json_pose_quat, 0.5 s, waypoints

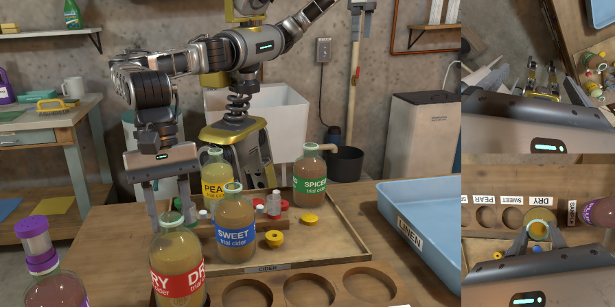R 347 -720 217, 24 -18 -95, -58 -81 0, 40. L 383 127 427, 0 0 -100, 0 -100 0, 110. Base. Camera 717 -1050 529, -55 74 -38, 82 57 -5
{"right": {"position": [0.347, -0.720, 0.217], "rotation": [0.047, 0.942, -0.302, 0.143], "gripper": 0.040}, "left": {"position": [0.383, 0.127, 0.427], "rotation": [0.001, -1.000, 0.000, 0.000], "gripper": 0.110}, "base": [0.000, 0.000, 0.000]}

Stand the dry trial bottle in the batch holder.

{"right": {"position": [0.348, -0.717, 0.211], "rotation": [0.045, 0.941, -0.302, 0.147], "gripper": 0.026}, "left": {"position": [0.383, 0.128, 0.427], "rotation": [0.000, -1.000, 0.000, 0.000]}}
